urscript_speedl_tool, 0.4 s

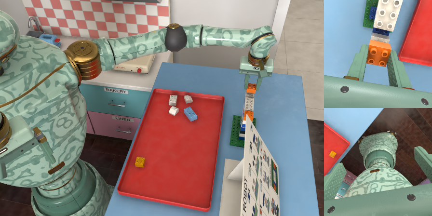R -304 491 296, 0 100 0, -75 0 -67, 110. L 294 767 816, 1 100 0, -97 1 25, 30. Base. Camera 964, -4 73 69, 100 6 0

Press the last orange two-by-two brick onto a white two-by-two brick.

speedl(in_tool([0.000, 0.000, 0.000, 0.00, 0.00, 0.00]), a=5) # right
rq_move(0) # right
speedl(in_tool([-0.004, 0.004, 0.035, 0.00, 0.00, 0.00]), a=5) # left
rq_move(207) # left
set_base([0.000, 0.000, 0.000])
